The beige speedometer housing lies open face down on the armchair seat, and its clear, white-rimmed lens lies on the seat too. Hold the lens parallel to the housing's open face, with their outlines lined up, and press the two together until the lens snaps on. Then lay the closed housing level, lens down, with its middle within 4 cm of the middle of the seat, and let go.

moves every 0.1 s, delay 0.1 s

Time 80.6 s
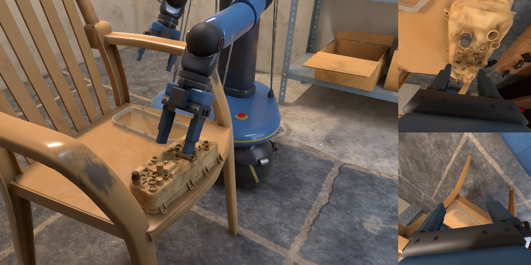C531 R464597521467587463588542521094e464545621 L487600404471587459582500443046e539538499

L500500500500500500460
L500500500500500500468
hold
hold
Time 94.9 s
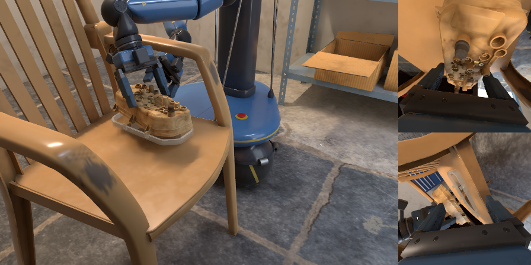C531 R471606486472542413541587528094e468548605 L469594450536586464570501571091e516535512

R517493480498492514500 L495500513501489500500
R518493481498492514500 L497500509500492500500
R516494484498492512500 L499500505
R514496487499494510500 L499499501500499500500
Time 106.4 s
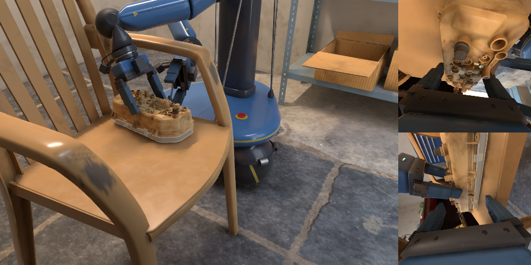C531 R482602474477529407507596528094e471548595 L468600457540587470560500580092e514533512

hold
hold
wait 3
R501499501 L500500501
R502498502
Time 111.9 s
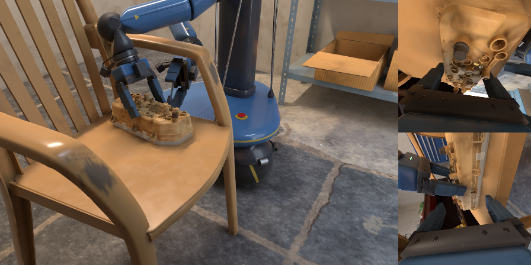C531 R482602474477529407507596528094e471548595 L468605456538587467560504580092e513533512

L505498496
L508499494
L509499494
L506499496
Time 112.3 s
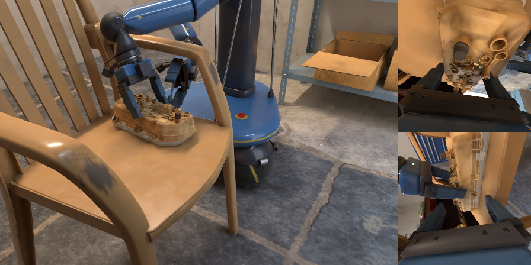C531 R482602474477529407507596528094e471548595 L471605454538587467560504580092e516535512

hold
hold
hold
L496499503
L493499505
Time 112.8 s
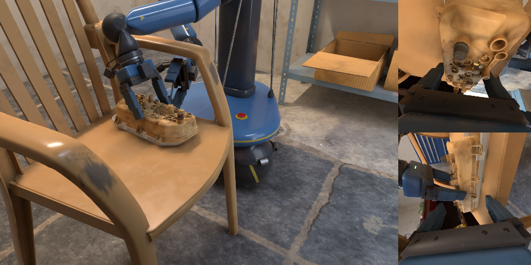C531 R482602474477529407507596528094e471548595 L471605454538587467560504580092e516534512

L492498506
L493499505
L496500504
L498501502
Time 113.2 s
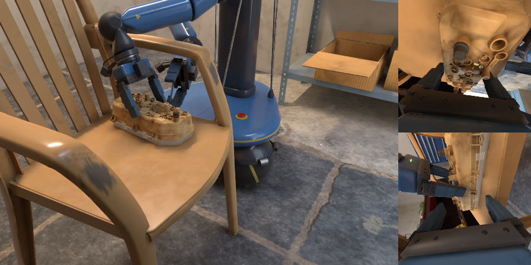C531 R482602474477529407507596528094e471548595 L468605456538587467560504580092e514533512

L501503500
L502507499
L504511499
L506514499499500501500
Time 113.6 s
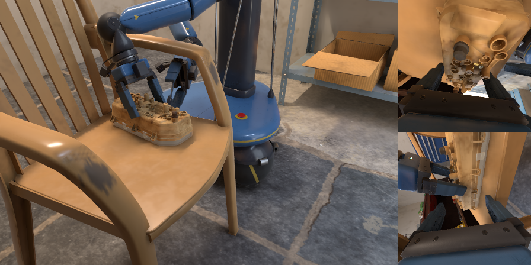C531 R482601474477529407507596528094e471548595 L468605456538587468560504580092e513532512

L507517499
R500501499 L508520499
hold
L507519499
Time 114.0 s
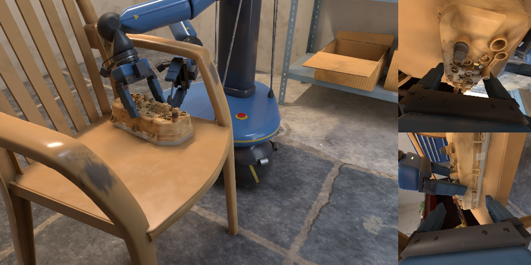C531 R482601474477529407507596528094e471548595 L468605456538587468560504580092e513532511

L505513499
L503507500
L501500500
L500494501500500500500
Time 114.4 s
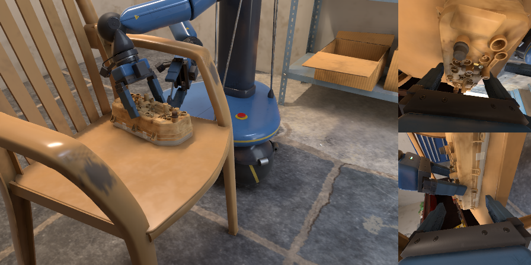C531 R482602474477529407507596528094e471549595 L468605456538587468560504580092e514533512

L500489501
L499488501
L500492501
hold
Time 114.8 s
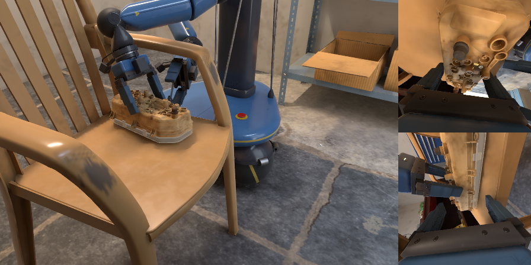C531 R482602474477529407507596528094e471548596 L468601456538587468560504580092e514534513

hold
hold
R502502488500497500500 L500503500
R504504477500494500500 L500507500
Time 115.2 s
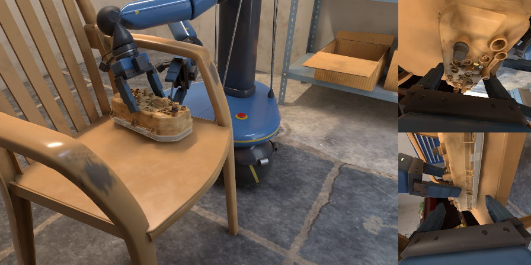C531 R482602472479529407507596528094e471548594 L468602457538587468560504580092e514534513

R502504474500493500500 L500508500
R500503476500494500500 L501507500
R499502482500496500500 L502507500
R499502488 L503507500501500500500
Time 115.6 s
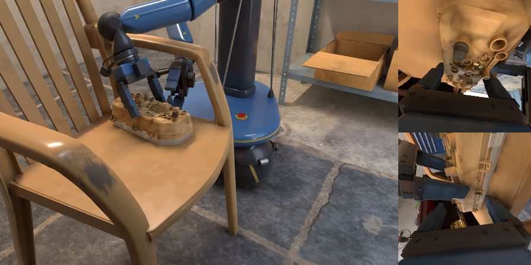C531 R482603462486529405504596529094e473547585 L468605456538587467560504580092e514533512

R498501491 L504509501502500499500
R496501492499500501500 L504511501
R496502492498501501500 L505512501503500498500
R496502492 L505512501
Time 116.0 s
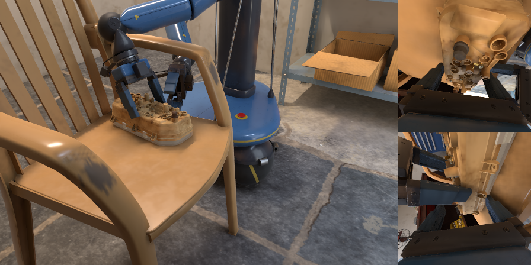C531 R482604460486528405504596528094e474547582 L468605456538587467561504579092e513532512

R496503492 L505511501504499497500
L505510502506499496500
L505510502507499495500
L505509502509499494500
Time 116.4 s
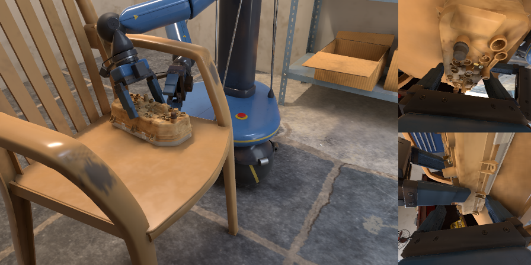C531 R481605459486529405504596528093e474547581 L467605455538587468561503579092e512531511

L505509502509499494500
L505508502509499494500
L505508502509499493500
L505508502509499493500
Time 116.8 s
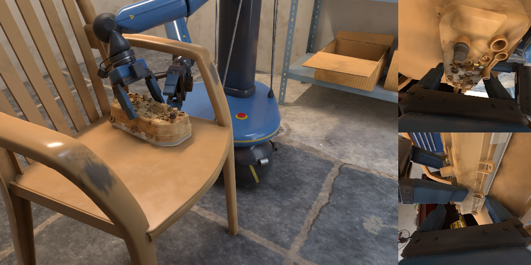C531 R481604459486529405504596529093e474547581 L467604455541586471561497579092e508528508

L506508503508499495500
hold
hold
hold
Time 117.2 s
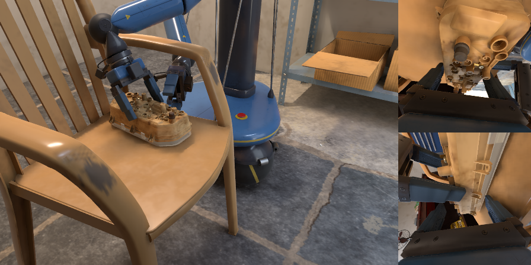C531 R481605458487529405504596529093e474547581 L466604454543586474561494579092e506526507

R499499504499500501500 L503505502502500498500
R500496512499500500500 L500501501500500500500
R498493514494503501500 L498497501500499501500
R495490512488506502500 L498492502501498501500
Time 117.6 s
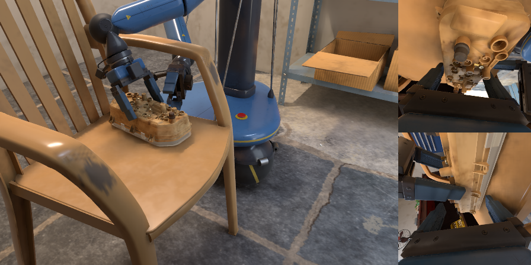C531 R481603462485526405504597526094e473548585 L466604454542586473560495580093e507528508

R495489510485507503500 L498486503502497502500
R496490508486506503500 L498483502502496502500
R498493505491504502500 L498486502501497501500
L499491502501498500500
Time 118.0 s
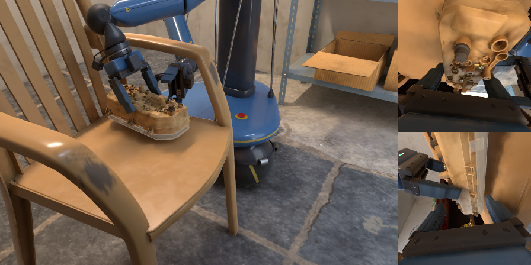C531 R479600466476507403502600507094e474547584 L465598455541588478557494582092e509529508

L499495501
hold
hold
R498501492
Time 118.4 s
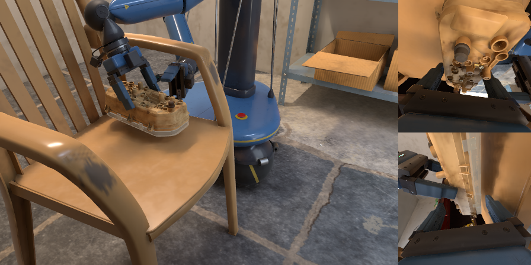C531 R479599466476507403502600507094e474547583 L465597456542588479556494583092e508528507

R496501484 L500499501
R496501480
R496501481
R497500484 L500499500
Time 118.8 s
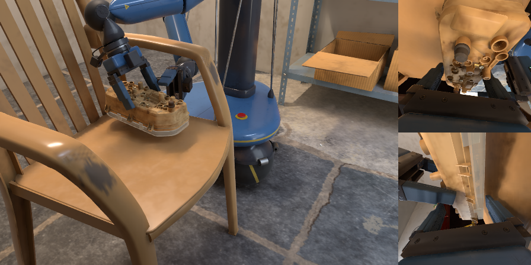C531 R477600458476507403502600507094e476545574 L465597456542588479556494583092e508528508

R498500488
R499500493
hold
hold
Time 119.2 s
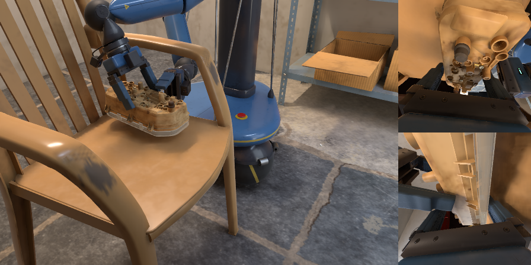C531 R477600454476507403502600507094e477544570 L465597456542588479556494583092e508528508

R500500501500500500460
R500500500500500500460
R500500500500500500460
R500499500500500500460
R500499500500500500460
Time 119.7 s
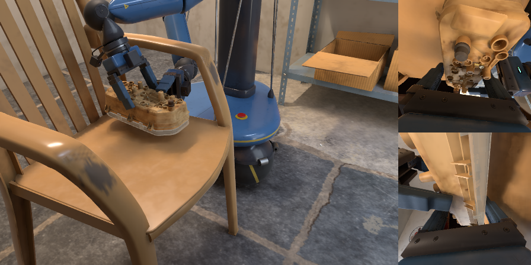C531 R477600454476507403502600507075e477544570 L465597456542588479556493583092e508528507

R500499500500500500460
R499499500500500500460
hold
hold
hold
R500499500
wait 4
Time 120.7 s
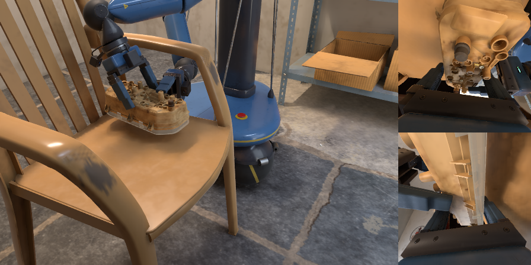C531 R477600454476507403502600506075e477544570 L465597456542588479556493583092e508528507

hold
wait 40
R500499500501500500519
hold
hold
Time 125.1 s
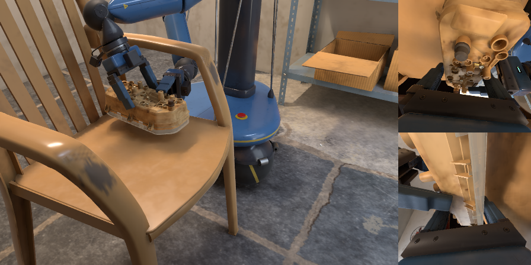C531 R477600454476507403502600506075e477544570 L465597456542588480556492583092e508528507

hold
hold
hold
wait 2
R503499512
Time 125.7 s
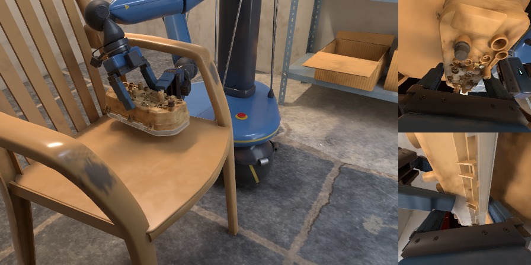C531 R477600454476507403502600507094e476544570 L465597456542588478556494583092e508528508

R505498524
R507498530
R509497529500499500472 L500500501499500500500
R516501517500496500500 L500507503498500501500
